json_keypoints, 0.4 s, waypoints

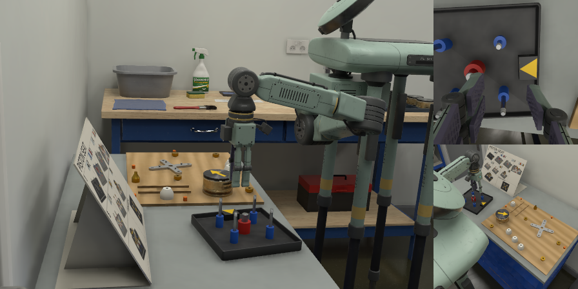R 573 371 993, 0 0 -100, 14 -99 0, 45. Base. Camera 874 1636 1415, -18 -95 -25, -98 18 5
{"arm": {"points": [572.4, 371.1, 1113.5, 568.4, 403.6, 993.5, 577.3, 339.2, 993.4]}, "base": [0.0, 0.0, 0.000]}

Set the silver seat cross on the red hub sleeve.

{"arm": {"points": [608.2, 228.1, 1105.8, 610.7, 278.9, 985.8, 606.0, 177.0, 985.9]}, "base": [0.2, 0.2, 0.000]}
